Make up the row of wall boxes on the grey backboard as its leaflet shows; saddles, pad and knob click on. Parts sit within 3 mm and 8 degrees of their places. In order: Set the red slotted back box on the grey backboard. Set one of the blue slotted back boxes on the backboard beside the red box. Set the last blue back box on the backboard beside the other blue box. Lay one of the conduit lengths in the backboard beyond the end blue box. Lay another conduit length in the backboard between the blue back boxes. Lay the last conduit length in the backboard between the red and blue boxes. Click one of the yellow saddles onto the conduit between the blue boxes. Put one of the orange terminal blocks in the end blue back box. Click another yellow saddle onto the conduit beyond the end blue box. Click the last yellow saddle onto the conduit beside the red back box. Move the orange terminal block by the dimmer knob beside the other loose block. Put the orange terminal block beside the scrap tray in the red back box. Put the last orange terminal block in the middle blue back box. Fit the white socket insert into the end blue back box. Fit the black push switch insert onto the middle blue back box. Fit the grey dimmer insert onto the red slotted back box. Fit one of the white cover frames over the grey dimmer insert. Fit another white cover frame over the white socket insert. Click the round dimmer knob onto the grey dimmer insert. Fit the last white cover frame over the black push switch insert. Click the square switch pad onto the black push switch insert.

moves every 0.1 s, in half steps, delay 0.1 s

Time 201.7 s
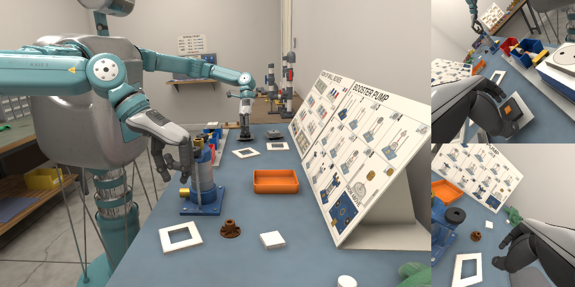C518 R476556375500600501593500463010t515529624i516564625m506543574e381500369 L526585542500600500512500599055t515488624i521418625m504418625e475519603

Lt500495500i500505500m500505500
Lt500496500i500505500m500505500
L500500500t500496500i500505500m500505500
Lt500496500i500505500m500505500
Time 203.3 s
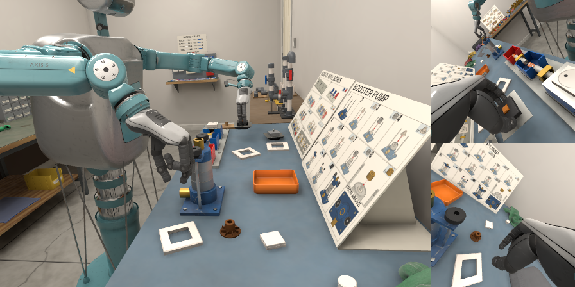C518 R476556375500600501593500463010t515529624i516564625m506543574e381500369 L521567539500600501513499599039t515481624i521426625m504426625e474510607

L434444460
L424464451
L415482447
L415494447499502502500
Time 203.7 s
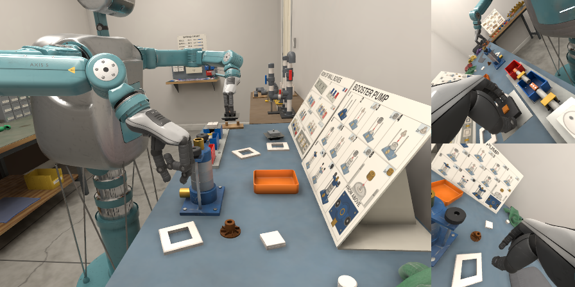C518 R476556375500600501593500463010t515529624i516564625m506543574e381500369 L508559531500600501512499599039t515481624i521426625m504426625e472506610

L418498449e503490497
L430502456
L444506465
L460516476
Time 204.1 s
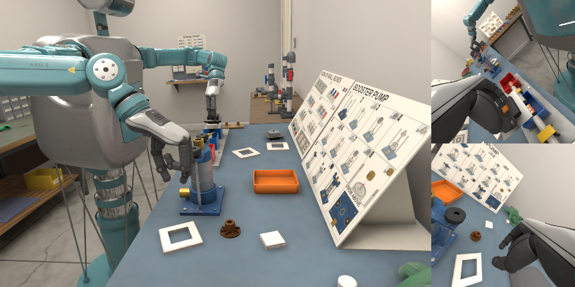C518 R476556375500600501593500463010t515529624i516564625m506543574e381500369 L491559520500600501513499599039t516481624i521426625m504426625e472505610

L474532484
L485540490502502501500t500480496
L494536495
L498528499500500500500
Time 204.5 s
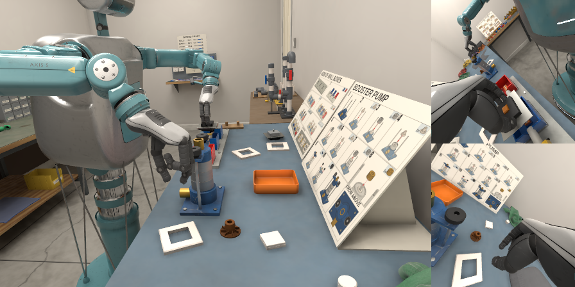C518 R476556375500600501593500463010t515529624i516564625m506543574e381500369 L487566518500600501514499599039t515481624i521427625m504426625e473508608

L500518500
L500508500
L500504500
L500502500
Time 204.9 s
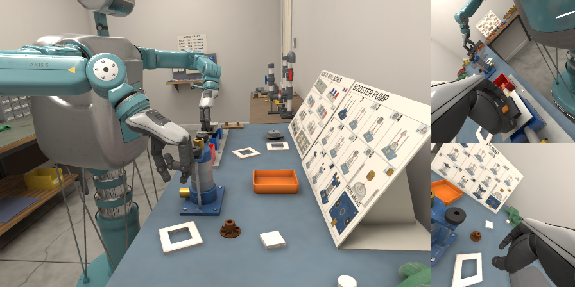C518 R476556375500600501593500463010t515529624i516564625m506543574e381500369 L487569518500600501514499599039t514481624i521427625m504426625e473509608

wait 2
L500502500
L500506500
L499510502
L499510502
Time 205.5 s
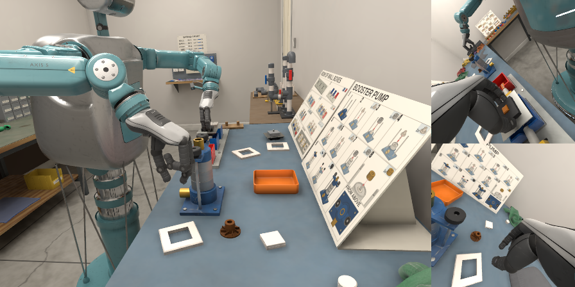C518 R476556375500600501593500463010t515529624i516564625m506543574e381500369 L487570518500600501514499599039t514481624i521427625m504426625e473510608

L500510500
L500510500
L500510500498498499500
L500510500
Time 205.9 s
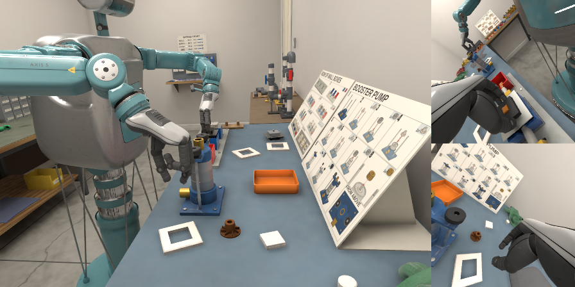C518 R476556375500600501593500463010t515529624i516564625m506543574e381500369 L487572518500600501514499599039t514481624i521427625m504426625e473511608

L500510500
L500510500
L500508500
L500506500
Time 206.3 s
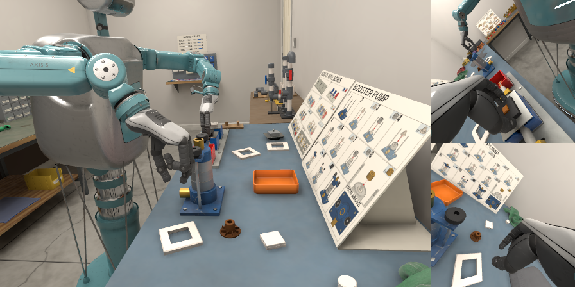C518 R476556375500600501593500463010t515529624i516564625m506543574e381500369 L487575518500600500513500599039t514481624i521427625m504426625e473512608

L500504500
Lt502480496
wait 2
Lt501490498i500506499m500504499
L500500500t499500500i500501500m500501500
L500498500t500501500i500499500m500499500
Lt500501500i500498500m500498500
